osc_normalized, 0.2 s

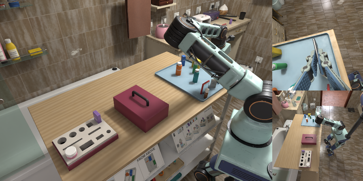R 231 -504 146, -16 -49 -86, -95 31 0, 5. Base. Camera 126 610 706, 44 -67 -60, -85 -53 -3

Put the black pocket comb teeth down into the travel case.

[0.124, 0.234, 0.113, 0.002, -0.007, 0.136, 1.00, 0.000, 0.000, 0.000]
